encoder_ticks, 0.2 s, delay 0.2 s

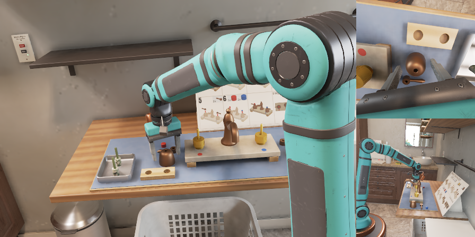R joints -26 4 112 0 64 14, 598 260 805, 0 -1 -100, -21 98 0, 74. Camera -289 292 1364, 90 -8 -44, -14 -99 -9
1753,2088,3327,2045,2777,2208,74

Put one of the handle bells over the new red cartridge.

1754,2094,3341,2044,2756,2208,74
